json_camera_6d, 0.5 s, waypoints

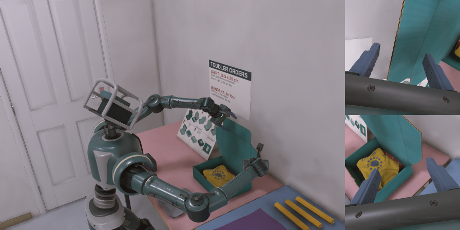R 380 229 1368, 17 9 98, 99 -1 -16, 77. L 321 46 1599, 68 46 57, -57 82 0, 73. Base. Camera 1055, -8 -91 -41
{"right": {"position": [0.380, 0.229, 1.368], "rotation": [0.000, -0.996, 0.087, 0.986, -0.014, -0.165], "gripper": 0.077}, "left": {"position": [0.321, 0.046, 1.599], "rotation": [0.467, 0.326, -0.822, -0.568, 0.823, 0.004], "gripper": 0.073}, "base": [0.000, 0.000, 0.000]}

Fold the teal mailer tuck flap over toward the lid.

{"right": {"position": [0.379, 0.229, 1.368], "rotation": [0.000, -0.996, 0.087, 0.986, -0.014, -0.164], "gripper": 0.077}, "left": {"position": [0.332, 0.055, 1.609], "rotation": [0.467, 0.326, -0.822, -0.567, 0.824, 0.005], "gripper": 0.066}, "base": [0.000, 0.000, 0.000]}
